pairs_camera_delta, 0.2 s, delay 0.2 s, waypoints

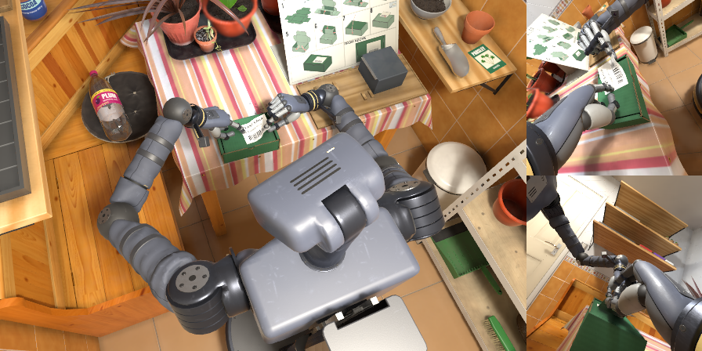R 20 -146 1193, -76 63 16, -39 -26 -88, 8, tips 14 30 125, 16 62 125, 6 44 74, -10 40 66, -21 39 60. L -129 -114 1222, -3 45 89, -84 47 -26, 0, tips 33 -78 94, 30 -117 118, 5 -41 64, -10 -37 59, -22 -38 55. Base. Camera 1880, 0 -43 -90

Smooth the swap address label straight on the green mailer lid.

R: position x=+1 y=-2 z=+0 rotation rx=-0.1 ry=+0.1 rz=+0.0 grip=-4 thumb thumb_x=+3 thumb_y=+5 thumb_z=-1 index index_x=-1 index_y=-1 index_z=+0 middle middle_x=+0 middle_y=+0 middle_z=+0 ring ring_x=+0 ring_y=+0 ring_z=+0 little little_x=+0 little_y=+0 little_z=+0 | L: position x=-5 y=+4 z=+6 rotation rx=-1.0 ry=-1.7 rz=+0.4 thumb thumb_x=+0 thumb_y=-1 thumb_z=+0 index index_x=-4 index_y=+14 index_z=+5 middle middle_x=+0 middle_y=+0 middle_z=+0 ring ring_x=+0 ring_y=+0 ring_z=+0 little little_x=+0 little_y=+0 little_z=+1 | base forward=+0 left=+0 turn_left=+0.0
